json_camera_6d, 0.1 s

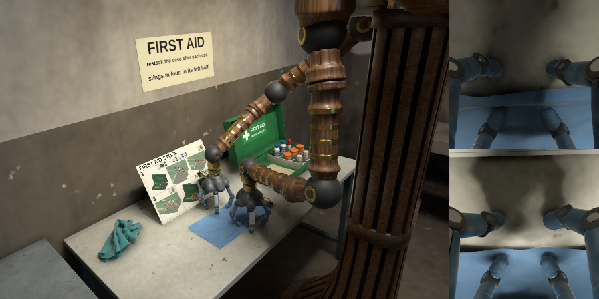R -39 281 1526, 5 92 39, 100 -6 1, 76, tips 0 -48 179, 47 0 179, 0 47 179, -47 0 178. L 117 332 1389, 5 92 40, 3 40 -92, 84, tips 0 52 179, 52 0 179, 0 -52 178, -51 0 179. Base. Camera 1678, -5 -92 -40
{"right": {"position": [-0.039, 0.281, 1.526], "rotation": [-0.034, -0.392, 0.919, 0.998, -0.059, 0.011], "gripper": 0.076, "thumb": [0.000, -0.048, 0.179], "index": [0.047, 0.000, 0.179], "middle": [0.000, 0.047, 0.179], "ring": [-0.047, 0.000, 0.178]}, "left": {"position": [0.117, 0.332, 1.389], "rotation": [0.998, -0.056, 0.007, 0.029, 0.399, -0.916], "gripper": 0.084, "thumb": [0.000, 0.052, 0.179], "index": [0.052, 0.000, 0.179], "middle": [0.000, -0.052, 0.178], "ring": [-0.051, 0.000, 0.179]}, "base": [0.000, 0.000, 0.000]}

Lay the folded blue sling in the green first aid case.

{"right": {"position": [-0.038, 0.284, 1.527], "rotation": [-0.034, -0.398, 0.917, 0.998, -0.059, 0.012], "gripper": 0.071, "thumb": [0.000, -0.045, 0.179], "index": [0.045, 0.000, 0.179], "middle": [0.000, 0.044, 0.179], "ring": [-0.045, 0.000, 0.179]}, "left": {"position": [0.117, 0.335, 1.390], "rotation": [0.998, -0.058, 0.006, 0.028, 0.398, -0.917], "gripper": 0.082, "thumb": [0.000, 0.049, 0.179], "index": [0.049, 0.000, 0.179], "middle": [-0.001, -0.050, 0.180], "ring": [-0.051, 0.000, 0.179]}, "base": [0.000, 0.000, 0.000]}
